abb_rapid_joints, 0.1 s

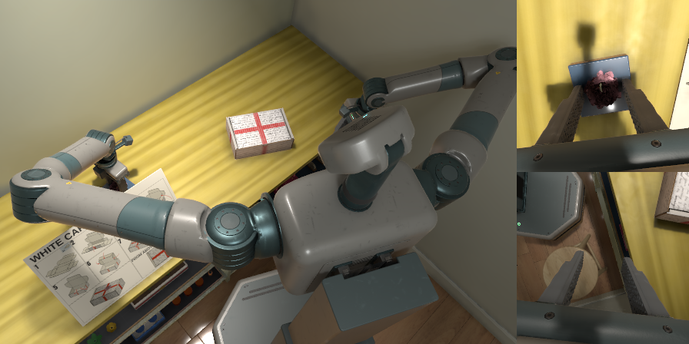R joints 98 58 -125 131 78 -55 -17, 434 -249 163, -1 21 -98, 100 0 -1, 57. L joints 81 62 -119 91 84 -54 -23, 540 491 32, 0 0 -100, -82 -57 0, 57. Torso joints 848. Base. Camera -229 350 1367, 45 -22 -86, -30 -95 8
T_ROB_R: MoveAbsJ [98.0,58.1,-124.5,130.7,78.4,-55.0,-17.2], vmax, fine, tool0;
T_ROB_R: g_MoveTo 56.6;
T_ROB_L: MoveAbsJ [81.2,62.3,-118.5,91.0,84.1,-53.6,-23.4], vmax, fine, tool0;
T_ROB_L: g_MoveTo 57.3;
Set_torso [848.4];
Set_base [0.0,0.0,0.0];

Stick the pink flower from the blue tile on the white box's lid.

T_ROB_R: MoveAbsJ [98.0,58.1,-124.5,130.7,78.4,-55.1,-17.2], vmax, fine, tool0;
T_ROB_L: MoveAbsJ [81.2,62.3,-118.5,90.9,84.3,-53.6,-23.6], vmax, fine, tool0;
T_ROB_L: g_MoveTo 54.3;
Set_base [0.1,0.0,0.0];
